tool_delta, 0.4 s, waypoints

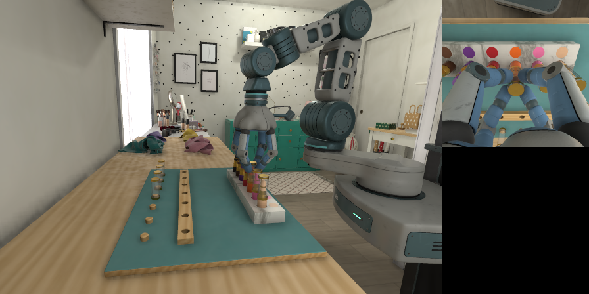R 89 167 604, 0 100 0, -59 0 -81, 19, tips 0 -17 157, 19 0 156, 0 20 156, -19 0 156. Base. Camera 282, 0 20 98, 100 -2 0

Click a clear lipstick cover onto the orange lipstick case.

R500500507500500500502t500498500i502500500m500502500r498500500 B500500500
